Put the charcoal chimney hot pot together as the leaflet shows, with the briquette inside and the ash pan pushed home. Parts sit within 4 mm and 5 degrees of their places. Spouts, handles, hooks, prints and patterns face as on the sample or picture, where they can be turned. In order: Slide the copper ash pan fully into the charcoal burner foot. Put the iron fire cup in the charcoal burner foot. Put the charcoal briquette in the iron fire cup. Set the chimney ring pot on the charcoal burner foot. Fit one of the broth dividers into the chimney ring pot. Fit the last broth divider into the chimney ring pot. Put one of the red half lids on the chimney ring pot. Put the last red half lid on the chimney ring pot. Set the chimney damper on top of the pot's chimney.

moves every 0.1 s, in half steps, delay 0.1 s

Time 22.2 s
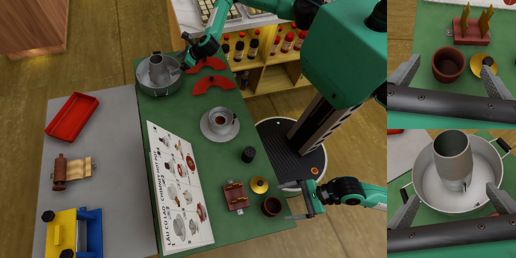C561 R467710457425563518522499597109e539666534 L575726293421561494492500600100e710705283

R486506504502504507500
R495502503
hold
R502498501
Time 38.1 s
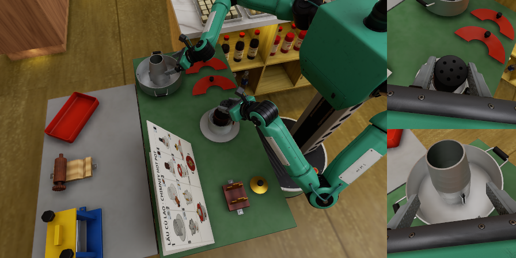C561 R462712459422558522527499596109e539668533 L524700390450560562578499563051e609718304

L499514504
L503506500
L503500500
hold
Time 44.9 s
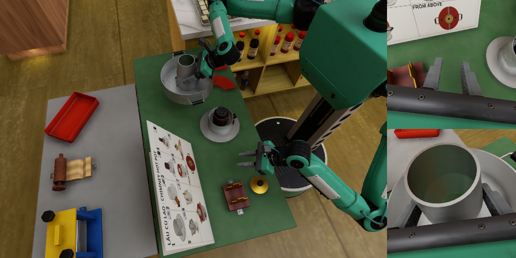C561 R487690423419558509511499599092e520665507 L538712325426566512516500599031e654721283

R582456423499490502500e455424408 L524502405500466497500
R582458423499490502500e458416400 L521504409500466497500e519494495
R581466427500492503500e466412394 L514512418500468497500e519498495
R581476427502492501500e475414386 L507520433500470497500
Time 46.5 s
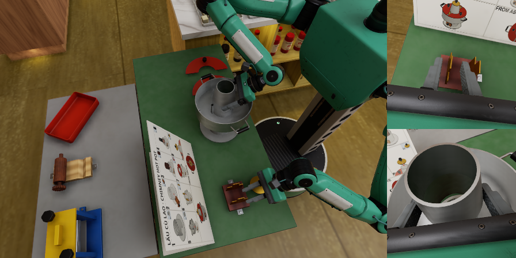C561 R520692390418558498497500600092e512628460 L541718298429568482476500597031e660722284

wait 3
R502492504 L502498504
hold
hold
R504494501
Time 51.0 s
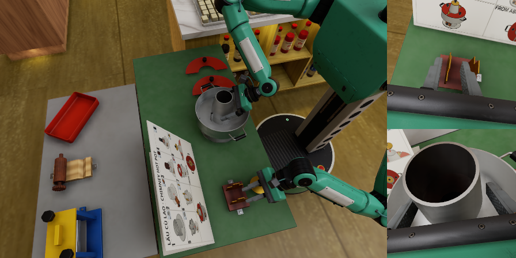C561 R520708391418557498498500600109e529633465 L541719298429568482476500597031e662719288

R482498475499496502500e503496484 L491496477 B486500492
R484498476499496502500 L493498481500498500500 B487499492
R485498480 L494500482 B489499493
R487498484500498500500 L495496488499498502500 B491500494
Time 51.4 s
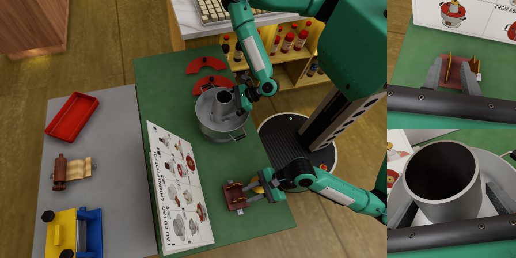C561 R521708391418557498498500600109e537633469 L541719299429569483476500597031e663718290

R491498490500498500500 L496496489 B493500496
R494500492500498500500 L496498492500498500500 B495500497
R497498497 B497500498
L499498502
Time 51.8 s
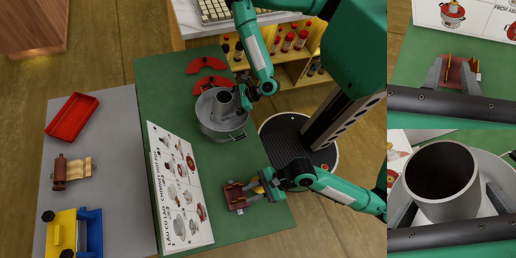C561 R521708391418557498498500600109e540633469 L541718299429568483476500597031e664718291

hold
hold
hold
L497508497499500502500
L489520494499500504500
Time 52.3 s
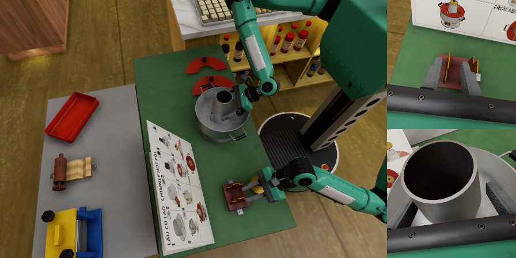C561 R521708391418557498498500600109e540633470 L541719299429568483476500597031e664718291

L482534493499500504500
L477540494
L481534497
L487520500
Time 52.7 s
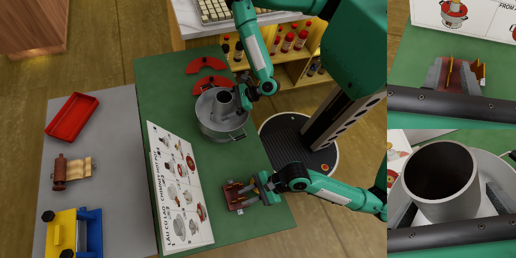C561 R521708391418557498498500600109e540633470 L537725297428567482476500597031e663720293

hold
hold
hold
L502498501499500502470
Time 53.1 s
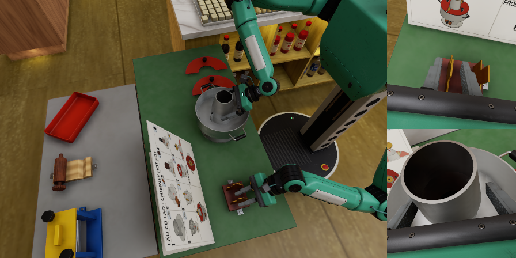C561 R521708391418557498498500600109e540633470 L535728297428567482476500597031e663721294

hold
hold
hold
hold
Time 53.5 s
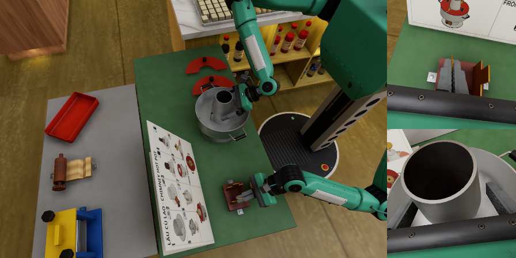C561 R521708391418557498498500600109e540633470 L535728297427566482476501597002e663721294

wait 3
R506488502 L503488503
R510474503 L503478503
R519450505 L500462503
R525432508501498498500 L501448506
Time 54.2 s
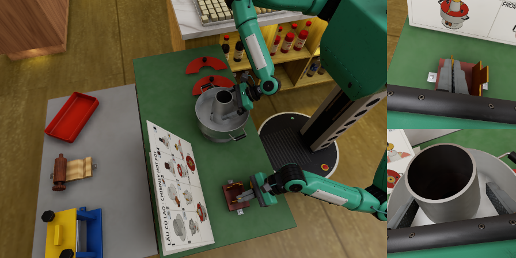C561 R522706391418557498498500600109e540632470 L536726297427566482476501597002e663720294

R531416510e510446519 L503432513
R533412517500498497500e514442524 L505424522
R534408525500498497500e515444536 L505416535500498500500
R532410534500496497460e515448551 L506414549500496500500
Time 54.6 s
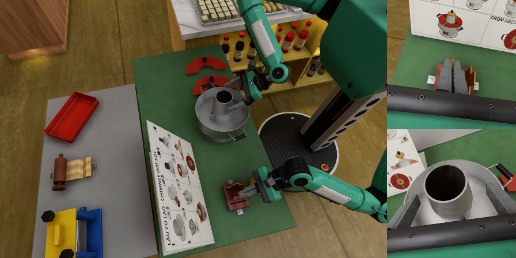C561 R528690393419558497496499600109e542621474 L536714299427566482476501597002e658717292

R529420553501494496460e517454571 L507412563500494500500
R524436572501494493460e520464589 L510414573500494500500
R511468590501494493468e518486613 L513416581500494500500e430470507
R499498601501492493500e519510627 L516420584e436444483
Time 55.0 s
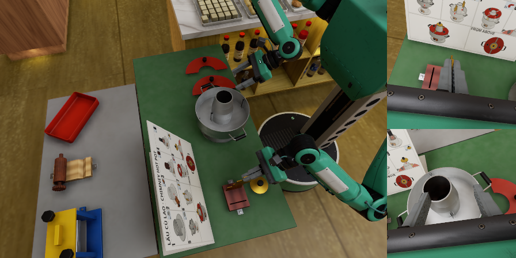C561 R533674403421561494492499600067e546611488 L537697310428566479473500596002e647714293

R490528603501492493500e520532629 L519426586500498500500e440422469
R484546598501492493500e524544624 L522432589e439412470
R480558593501494493500e528552614 L526438591500498500500e433410481
R480564587501494493500e533556608 L529444594500496500500e428408492
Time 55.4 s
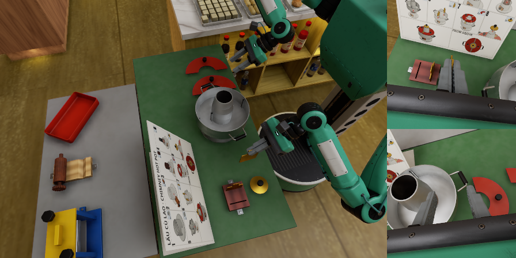C561 R531678423425565490487499599049e550616515 L541681328428566477470501596002e634700289

R479568584501494493500e538556599 L530450598501494498500e422406503
R478570580501494496500e543556593 L532456599501492498500e418404518
R480572574501494496500e543554580 L529468600500490500500e416406532
R481574567501494496500e542554571 L522480604500490500500e415408546
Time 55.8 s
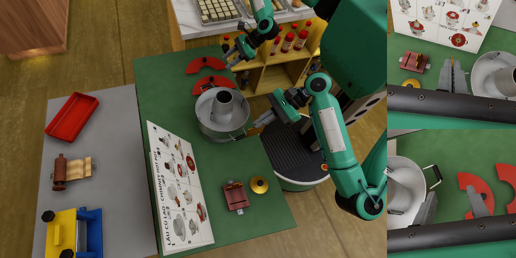C561 R526693441428568488482499598049e558628536 L546671348430566474466501594002e618681289

R481576560501494496500e541564563 L510498607500490500500e419410557
R481578554501496496500e536562551 L497514607501492498500e425414565
R484582547501496496500e530558536 L486528605501494498500e433420572
R485582537501496496500e522552526 L479536600501496498500e441428574
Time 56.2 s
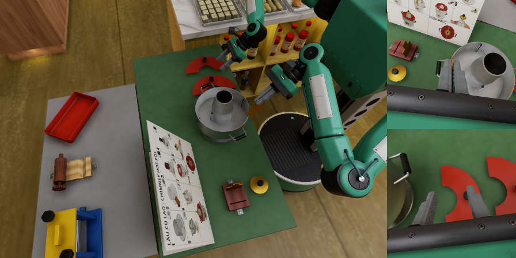C561 R521711456431571485478499598049e569643551 L548670373432566468459502591002e597658304

R490580525501496496500e509542510 L478542596e450428576
R492574516501496496500e498528499 L478544589502498501500e457432574
R495558506e491520492 L481546573502498501500e467442568
R497538503e492520494 L485546555e476456558
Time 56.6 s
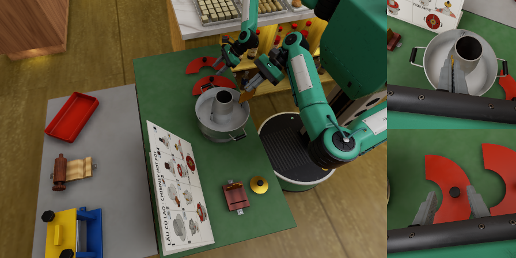C561 R518728461434574484475499597049e570650553 L542680392432565466456502590002e588644320

R500520500e498518499 L492538532501500498500e486470538
R501506498e502514501 L498526514e494482523
Re500508500 L502512504e498486509
L503504500e500484503
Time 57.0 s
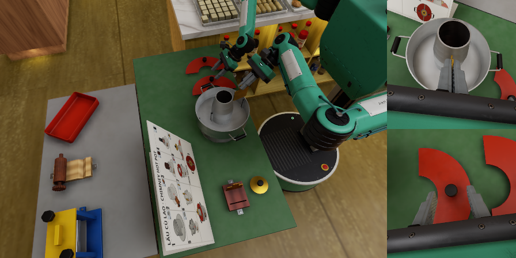C561 R518732461434574484475499597049e570652552 L540687398433566465456502590002e586639325

Le500490503
hold
hold
hold
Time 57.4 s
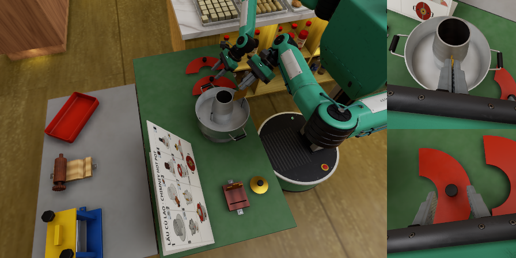C561 R518732461434574484475499597049e570652553 L540687399433566466456502590002e586637326

hold
L504498498
R504498495 L504498495
L504498495
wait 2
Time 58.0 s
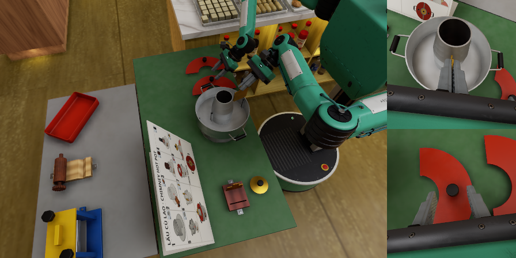C561 R518732461434574484475499597049e569653552 L540688398433566466456502590002e586637325

hold
L503502500e500490503
L501506498e502482501
L500512497500502503500e502482504
L500518497e500490503
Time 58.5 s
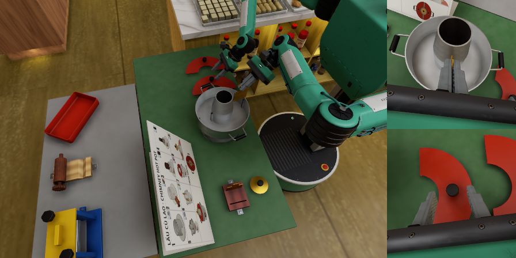C561 R518732461434574484475499597049e569653552 L540689398433566466456501590002e587634326

L500522497e499502502
L503526497e497510503
L503530497e496520505
L503534500
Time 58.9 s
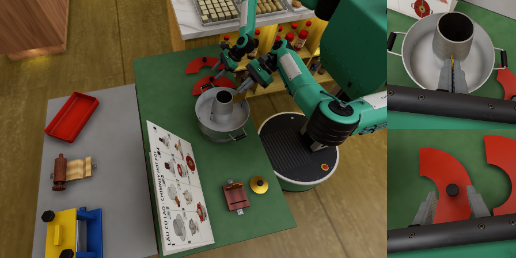C561 R518732461434574484475499597049e569653552 L540693398432565466457501590002e586635326

L503542500
L503546500
L503544497
L504536498
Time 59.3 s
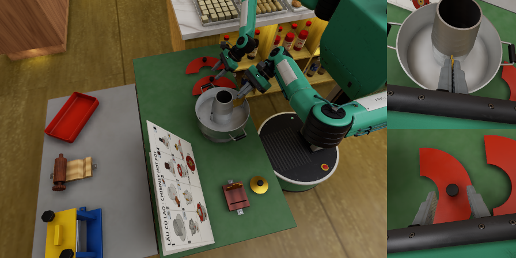C561 R518732461434574484475499597049e569653552 L540702398432565466457501590002e585640327

L503524500
L503512500
L503504500
hold
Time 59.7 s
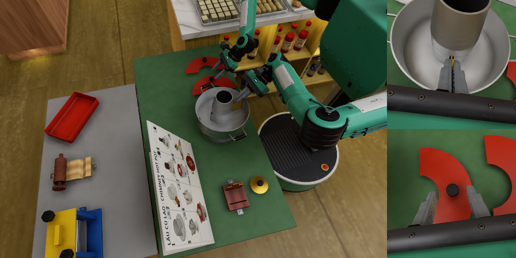C561 R518732461434574484475499597049e569653552 L540707398432565466457501590002e585644328

hold
L503502500500500500522
hold
hold
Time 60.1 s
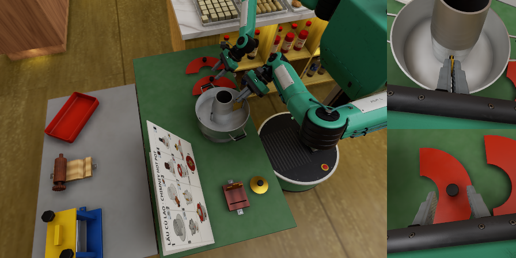C561 R518732461434574484475499597049e569653552 L540708398432565466457501590015e585644328

hold
hold
hold
L507488498
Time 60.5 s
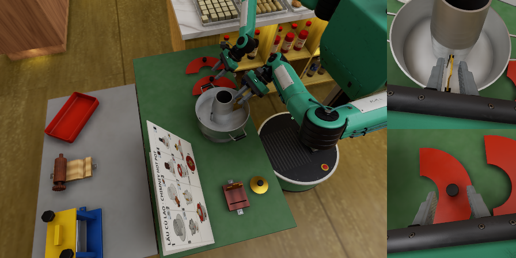C561 R518732461434574484475499597049e569653552 L540708398432565466457501590024e585644328

L510474498501502498500
L516456484502502494500
L520446467503502490500e521462455
L514454439507504485500e538462423
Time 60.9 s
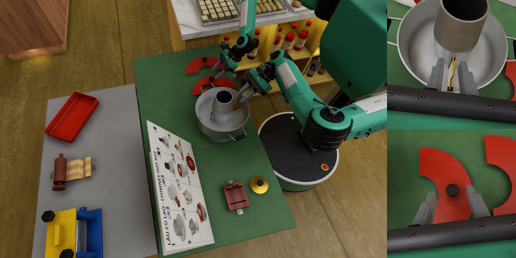C561 R518732461434574484475499597049e569653552 L542702396433567468458501591024e586641326

L508474415508506484506
L501494399510506482500
L496508395508506481500
L492516397507506482500
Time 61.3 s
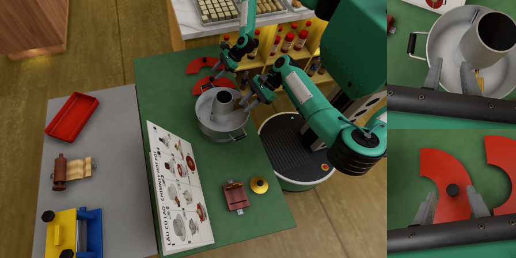C561 R518732460434574484475499597049e569653552 L543698378441576475461501592030e596636307

L492520397507506482500e568508421
L492522397507506482500e570508425
L492520394507504482500e568510434
L492522394507504482500e564510444
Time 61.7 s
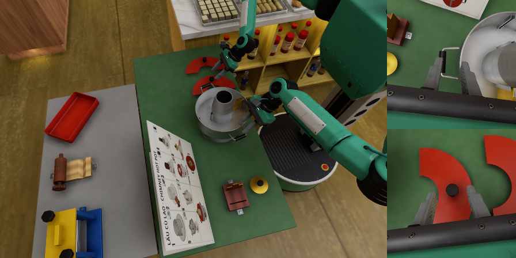C561 R518732461434574484475499597049e570653552 L540702357450585481466501594030e610638289

L492522394507506482500
L490520396505506481500
L492520397505506481500
L492522397505506481500
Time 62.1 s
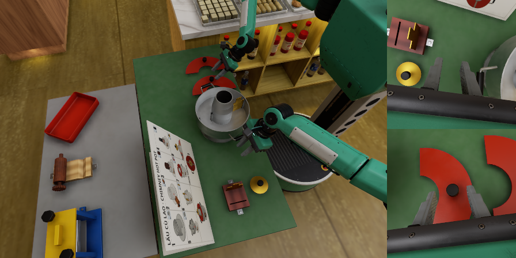C561 R518732461434574484475499597049e570653553 L538708333463592488470501595030e626641277

L492524397506506484500
L491528407504506483500e516508490
L493536424504506483500
L494534454504504485500
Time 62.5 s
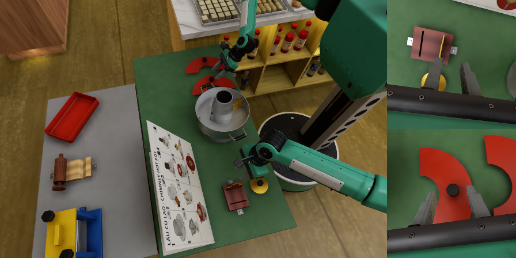C561 R518732460434574484475499597049e570653552 L536714313475597493474500597030e631643274

L497530479503502490500
L499516494
L503506500
L503500500498500499500
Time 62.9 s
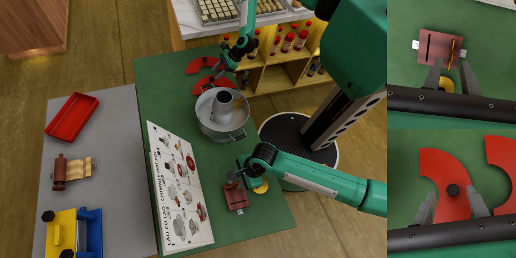C561 R518732461434574484475499597049e570653552 L535718311480598495475500597030e630645275

hold
L502498501500500500500
L502498501
L502500501
L500510500
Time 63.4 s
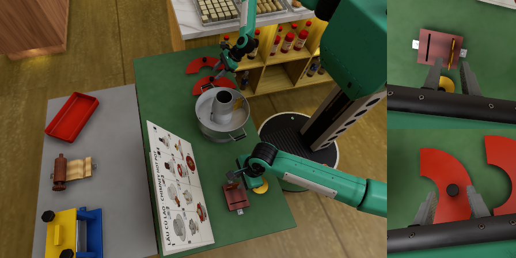C561 R518732461434574484475499597049e570653552 L535718311480598495475500597030e629645275

L497520500500502500500
L496534499
L496540499
L497534500
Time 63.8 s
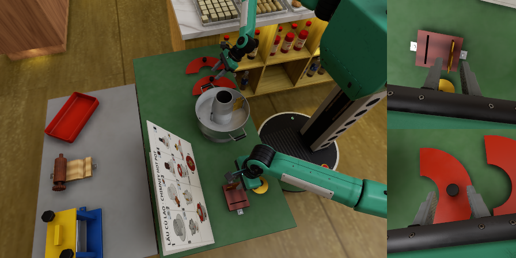C561 R518732461434574484475499597049e570653552 L534723311480598495476500597030e628647275

L497520500
hold
hold
hold
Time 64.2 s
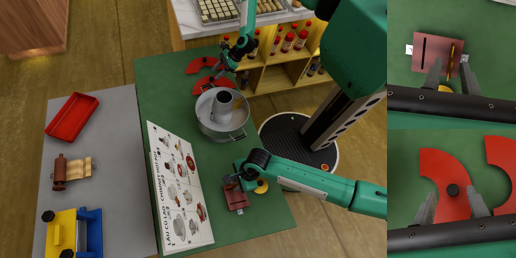C561 R518732461434574484475499597049e570653553 L534728311480598495476501597030e627650276

L503498500500500500470
hold
hold
hold
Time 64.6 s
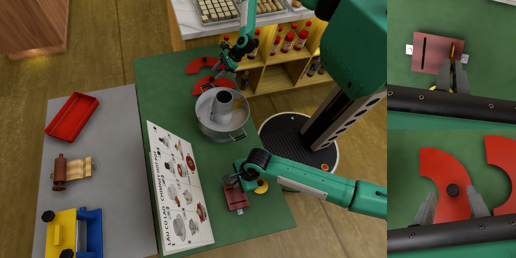C561 R518732461434574484475499597049e570653553 L534728311480598495476501597002e627650276

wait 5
L502498501
hold
hold
L502490501
L502480501
L502464501
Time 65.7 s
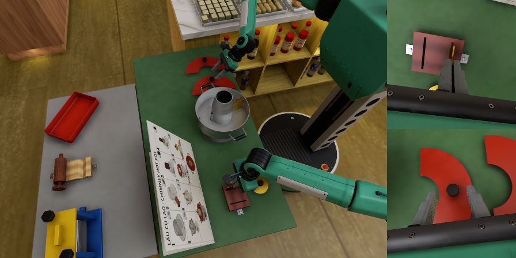C561 R518732460434574484475499597049e570653552 L534728311481598494476501597002e627650276

L502450501
L498436509
L495430519502498501500e488468508
L489430535500496500500
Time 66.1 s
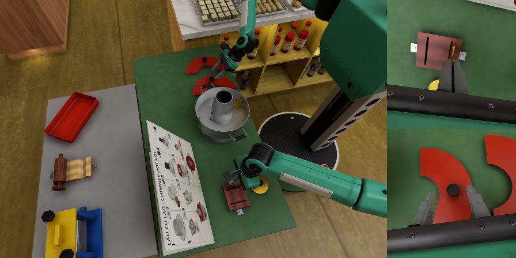C561 R518732460434574484475499597049e570653553 L533718311480598495476501597002e627646276

L482432547500496500500
L477438562500494500500
L472442571500494500500
L469446581500494500500
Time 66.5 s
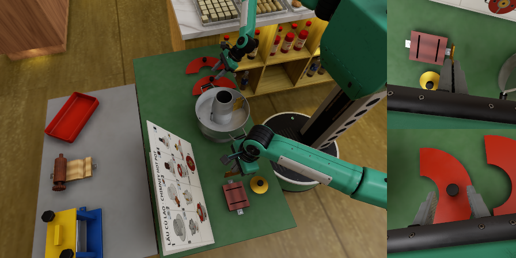C561 R518732461434574484475499597049e570653552 L530705321480598494473500596002e622639280

L467450590500494500500
L465452593499492502500e439470561
L463454594499492502500
L463456594500492500500
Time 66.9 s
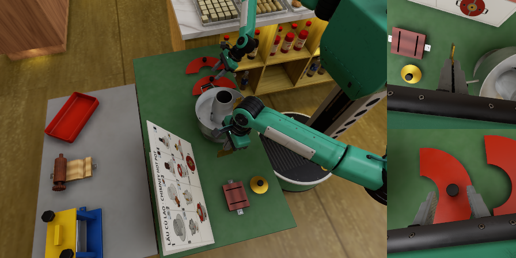C561 R518732461434574484475499597049e569653552 L521693341481598493468501595002e607632294

L462454596502492501500
L463456594502492501500
L465458596499492502500
L465468593499492502500
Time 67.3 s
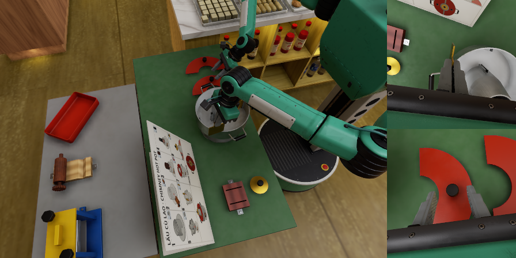C561 R518732461434574484475499597049e569653552 L514686358481598492463500593002e598629306

L466480591502492501500
L473506574502492501500
L481526554
L491532529500498500500
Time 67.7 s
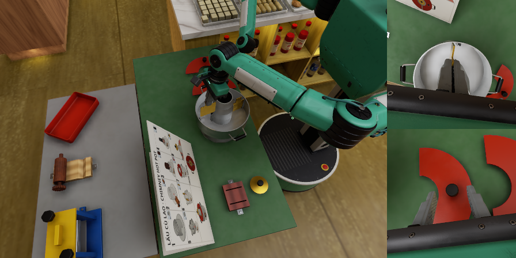C561 R518732461434574484475499597049e569653552 L506682377481598491457500591002e589628322

L498524509500498500500
L503514500
hold
L503500500
